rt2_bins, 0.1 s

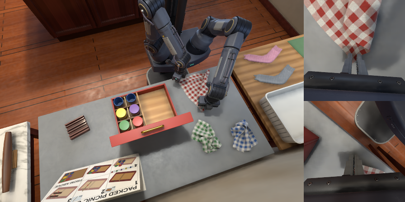R 307 -117 821, 0 0 -100, -71 71 0, 2. L 540 -30 824, 0 0 -100, 37 93 0, 10. Base. Camera 759 -421 1730, -37 10 -93, 29 96 -2

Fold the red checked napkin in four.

0 128 128 128 128 128 128 255 128 128 129 128 128 128 162 128 128 128
